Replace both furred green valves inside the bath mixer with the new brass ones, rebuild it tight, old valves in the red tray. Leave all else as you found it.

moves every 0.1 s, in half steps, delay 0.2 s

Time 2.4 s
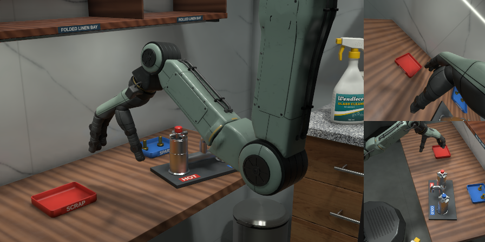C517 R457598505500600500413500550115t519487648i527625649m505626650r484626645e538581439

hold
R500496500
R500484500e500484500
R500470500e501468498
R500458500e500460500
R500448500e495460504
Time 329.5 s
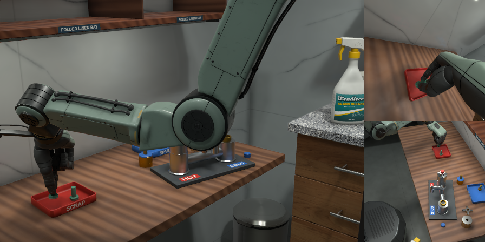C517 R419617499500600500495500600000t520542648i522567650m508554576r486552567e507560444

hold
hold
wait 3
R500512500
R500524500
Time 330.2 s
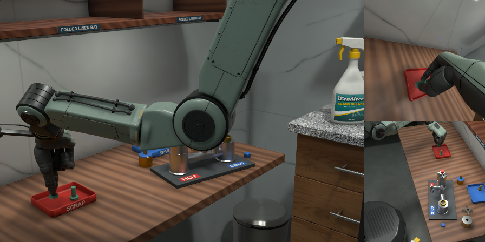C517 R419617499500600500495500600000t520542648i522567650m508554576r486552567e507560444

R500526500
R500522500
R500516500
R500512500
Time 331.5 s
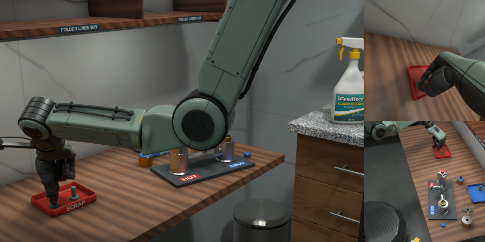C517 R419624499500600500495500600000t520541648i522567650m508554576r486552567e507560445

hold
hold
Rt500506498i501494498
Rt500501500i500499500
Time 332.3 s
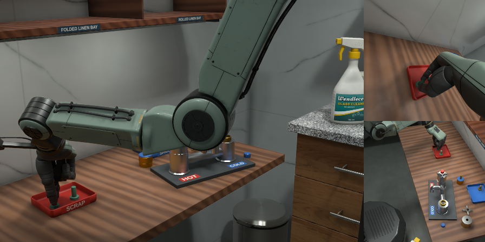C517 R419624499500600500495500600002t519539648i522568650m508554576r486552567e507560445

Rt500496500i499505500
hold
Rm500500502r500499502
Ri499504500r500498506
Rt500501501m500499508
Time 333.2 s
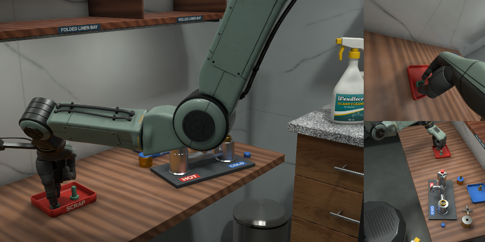C517 R419624499500600500494500600009t519536649i521576650m508552582r486550573e508561445

hold
hold
R500482500t500497500i499503500
R501462503
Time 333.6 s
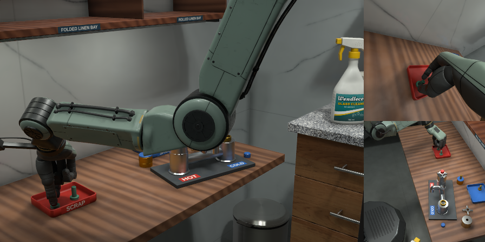C517 R419624499500600500494500600008t519537649i521576650m508552589r487549579e507561445

R508454517500498500500
R518456535
R530472560
R540490581
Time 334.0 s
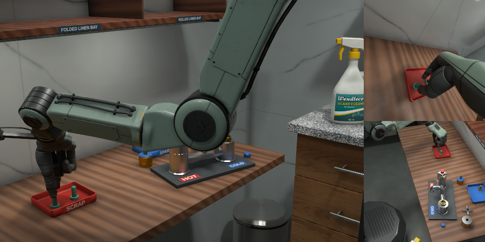C517 R420617500500600500494500600012t519534649i520578650m508552590r487548579e508561445

R544498591
R544500591
R544500591
R542498589503498499500
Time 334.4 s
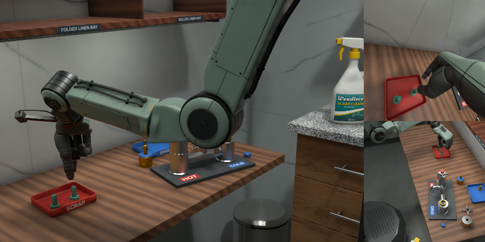C517 R428614517500600499493501600013t519534649i520578650m508552590r487548579e511561449

R542498589
R544500591
R544500591
R544498591
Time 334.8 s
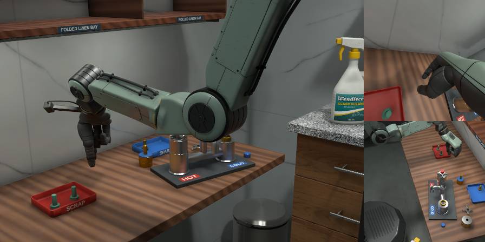C517 R437614537500600500492500600013t519534649i520578650m508552590r487548579e513560456

R544498591
R545500589500498500500
R545498589
R542498589
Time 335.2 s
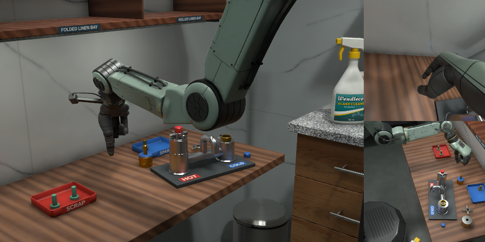C517 R447614557500600500492500600013t519534649i520578650m508552590r487548579e513558465

R542498589
R543498588
R542498585
R538498580
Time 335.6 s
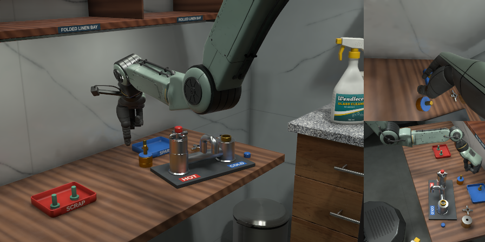C517 R456613578500600499491501600013t519534649i520578650m508552590r487548579e513553478

R529498562
R519498541503498499500
R510500518
hold
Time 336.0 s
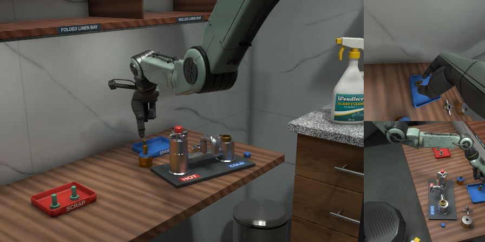C517 R465613595500600499491501600013t519534649i520578650m508552590r487548579e513545490

hold
hold
hold
hold
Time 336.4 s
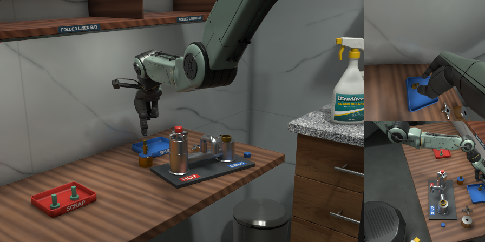C517 R466613597500600500490500600013t519534649i520578650m508552590r487548579e513544492

R498500499
hold
R498498499
hold
R500500500
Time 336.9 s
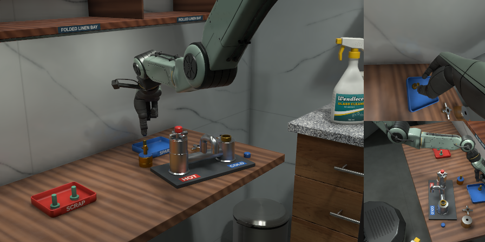C517 R466613597500600500490500600013t519534649i520578650m508552590r487548579e513544492

hold
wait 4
R501514503
R504528505
R504534505
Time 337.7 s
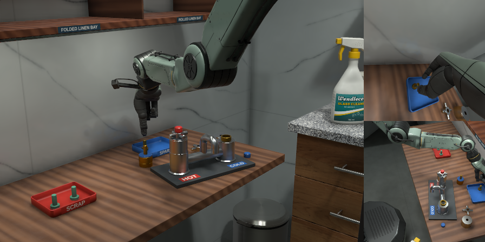C517 R466613597500600500490500600013t519534649i520578650m508552590r487548579e513544492

R502532504
R501528503
R500524500
R499514497
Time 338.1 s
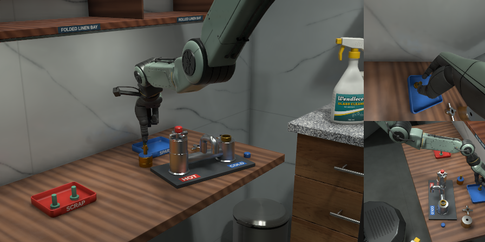C517 R466620598500600500490500600013t519534649i520578650m508552590r487548579e512542494

hold
hold
hold
Rt500505500i500495500
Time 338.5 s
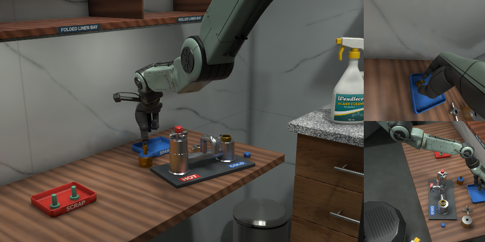C517 R466623598500600500490500600013t519534649i520578650m508552590r487548579e511541495

Rt500507500i501494500
Ri501493500
Rt500506500i501493500
Rt500505500i501494500
Rt500505500i501493500
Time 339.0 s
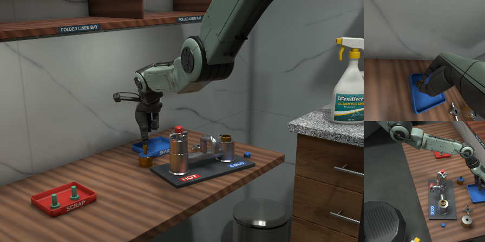C517 R466623598500600500490500600004t519540649i521573651m508552590r487548579e511541495

Rt500504498i500495498
Rt501508497i501492497m500500497r500500498
Rt501512495i502488495m500499496r500500496
hold
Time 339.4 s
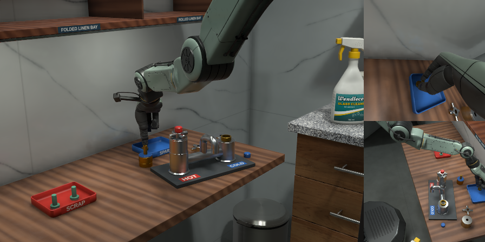C517 R466623598500600500490500600000t519542650i521569651m508552590r487548579e511541495

Rt502512497i502488496m500500496r500500496
Rm500500496r500500497
Rt503512497m500500496r500500497
Rm500500496r500501497
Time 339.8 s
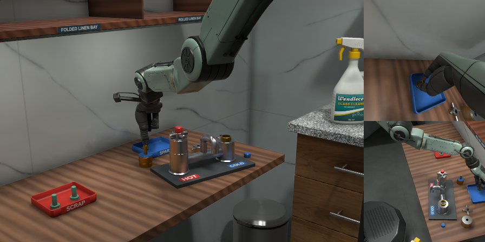C517 R466623598500600500490500600000t518543648i522568650m508552585r487549575e511541495

hold
R503490499m500500496r500501497
R508472498
R524464489499496502500m500501497r500501497
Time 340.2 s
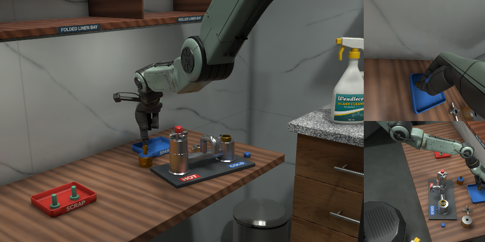C517 R466623598500600500490500600000t518543649i522568650m508552580r487549571e511541495

R548466478500488500500
R564470472500484500500
R577472467500482500500m500501499r500501499
R586472463498480499500
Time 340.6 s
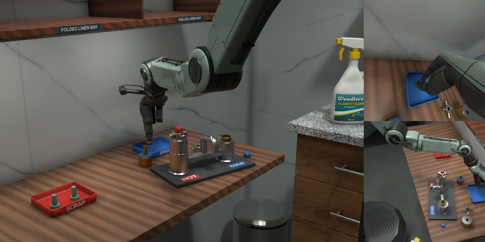C517 R472617596500600500486500599000t518543649i522568650m508553577r487550568e517547489

R591472459498480499500
R591470459499478502500
R591470459497478501500
R592470462498478499500
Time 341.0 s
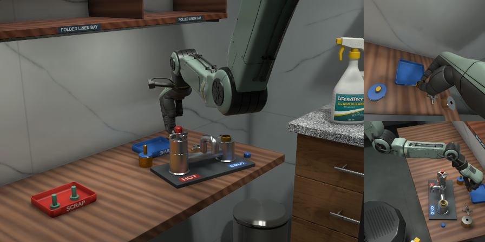C517 R490610588500600501472499596000t518543649i522568650m508554576r487551567e529557478

R592472462498478499500
R592472462498480499500t504512496
R589474463498480499500
R582478463498480499500
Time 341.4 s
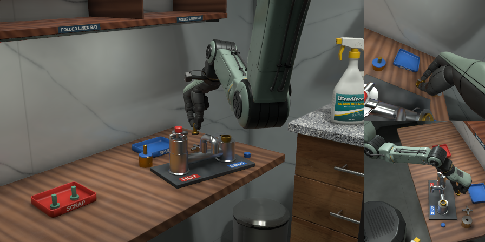C517 R510603579500600501456499590000t518543649i522568650m508554576r487551567e538561469

R564486472498484499500
R545496482497490501500
R523500491
R507500497
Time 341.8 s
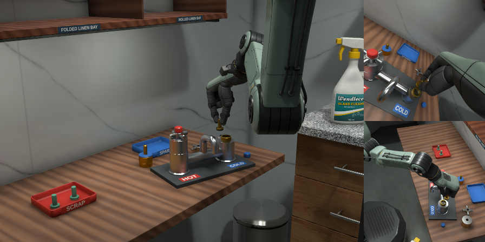C517 R527598571500600501444499583000t519543648i522568650m508554576r487551567e544562465

hold
hold
hold
hold
hold
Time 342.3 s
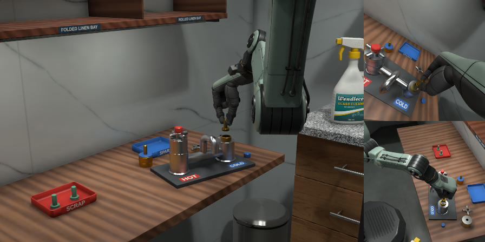C517 R530598570500600500443500582000t519543648i522568650m508554576r487551567e545562465

R502506501
R502510501
R502514501
R500516500
R501514498
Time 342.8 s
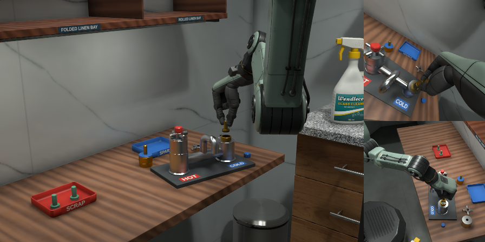C517 R530599570500600500443500582000t519543648i522568650m508554576r487551567e545562465

R500512500501500498500
R500510500
R498510499
R500506500
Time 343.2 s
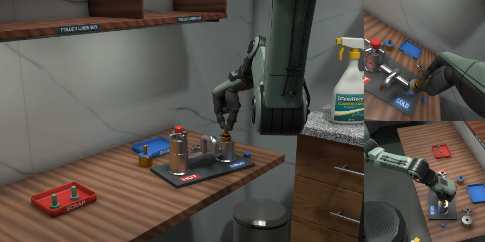C517 R530603571500600500443500582000t519543648i522568650m508554576r487551567e545563465

hold
hold
hold
hold
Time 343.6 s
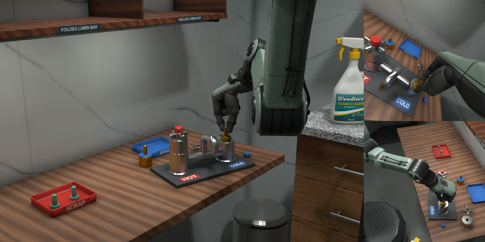C517 R530604570500600500443500582000t519543648i522568650m508554576r487551567e545563464

R500504500
R500510500
R500514500
R500512500
hold
R499502497
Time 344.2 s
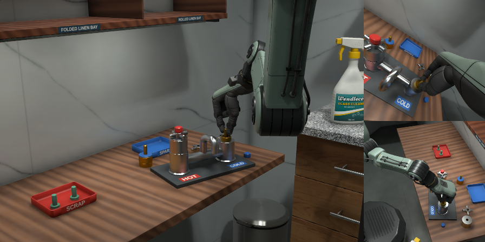C517 R530606571500600500443500582000t519543648i522568650m508554576r487551567e545563464

Rt505512497
R500502500
Rt503509498i501491497
R500502500500498500500t500503499i500497499
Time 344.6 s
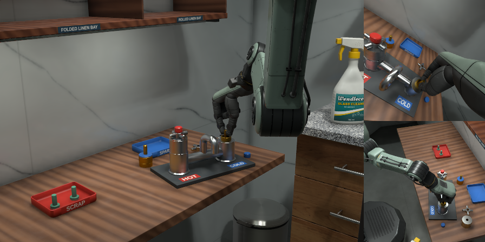C517 R530607570500600500443500582000t519543648i522568650m508554576r487551567e545563464

Rt499500500i500501500
Rt499500500
R500502500500498500500t499500500i500501500
Rt500499500i500501500
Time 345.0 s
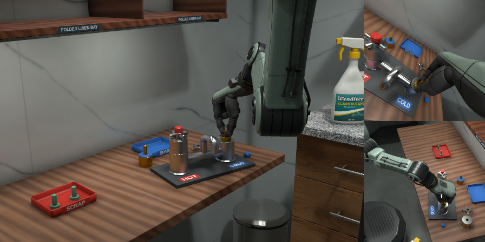C517 R530607570500600500442500582001t520541649i521569650m508554576r487551567e545563464

R500496500t500497499i500503500
R500484500t500494499i499507499m500499503r500499504
R500472500t500495500i499506500m500497505r500499506
R500466500500502500500t500498500i499503500m500499509r500499507
